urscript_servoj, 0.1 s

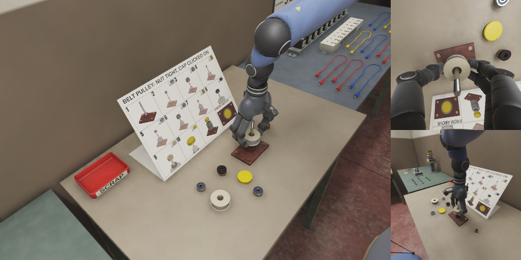R joints 132 45 -125 130 -69 19 100, 591 -246 76, 1 0 -100, 35 94 1, 48, tips 0 -35 176, 15 35 178, -15 35 178. Torso joints 540. Base. Camera 276 385 743, 49 -55 -67, -78 -62 -7
servoj([2.3079, 0.7867, -2.1850, 2.2686, -1.2079, 0.3322, 1.7480])
rq_move(174)
set_thumb([0.000, -0.035, 0.176])
set_index([0.015, 0.035, 0.178])
set_middle([-0.015, 0.035, 0.178])
set_torso([0.540])
set_base([0.000, 0.000, 0.0000])

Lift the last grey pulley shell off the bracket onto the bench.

servoj([2.3727, 0.7843, -2.1684, 2.2568, -1.2363, 0.4099, 1.7371])
rq_move(199)
set_thumb([0.000, -0.023, 0.173])
set_index([0.015, 0.025, 0.176])
set_middle([-0.015, 0.025, 0.176])
set_base([0.000, 0.000, 0.0003])
